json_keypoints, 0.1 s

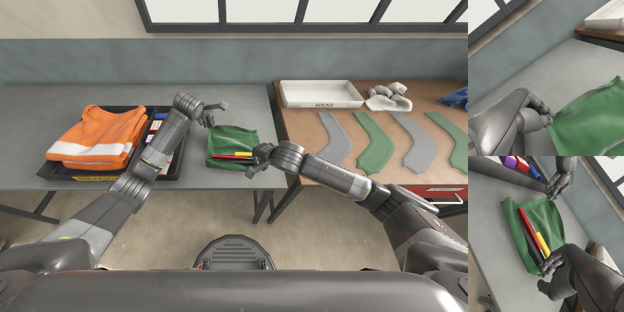R 419 -105 36, 6 -12 -99, 91 42 0, 17, tips 15 31 124, 21 63 125, 4 63 125, -13 63 122, -27 66 109. L 600 102 74, 3 -11 -99, -100 0 -3, 0, tips 17 -46 125, 22 -56 127, 4 -44 124, -13 -47 121, -28 -49 109. Base. Head 0 52. Camera 91 0 562, 58 0 -82, 0 -100 0
{"right": {"points": [411.7, -90.5, 154.5, 401.7, -113.2, 35.6, 435.4, -97.4, 35.6], "thumb": [14.9, 30.9, 124.0], "index": [20.9, 62.9, 125.2], "middle": [4.1, 63.2, 124.9], "ring": [-12.9, 62.9, 121.9], "little": [-27.1, 65.6, 109.3]}, "left": {"points": [595.7, 114.4, 193.7, 589.8, 101.7, 74.1, 609.8, 101.7, 74.7], "thumb": [16.5, -45.7, 124.8], "index": [22.5, -55.6, 127.1], "middle": [3.9, -43.8, 124.0], "ring": [-12.6, -46.8, 121.2], "little": [-28.0, -49.1, 108.8]}, "base": [0.0, 0.0, 0.000], "head": [0.002, 0.908]}

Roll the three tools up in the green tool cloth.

{"right": {"points": [411.6, -90.8, 148.4, 401.6, -113.4, 29.5, 435.2, -97.7, 29.5], "thumb": [14.9, 31.1, 124.0], "index": [20.6, 62.8, 125.4], "middle": [3.8, 63.6, 124.8], "little": [-27.1, 65.8, 109.3]}, "left": {"points": [595.7, 114.4, 193.7, 589.7, 101.6, 74.1, 609.8, 101.6, 74.8], "thumb": [22.2, -91.8, 94.9], "index": [18.0, -23.4, 111.2], "middle": [5.9, -34.4, 118.1], "ring": [-12.6, -47.1, 121.6], "little": [-27.8, -49.0, 108.7]}}
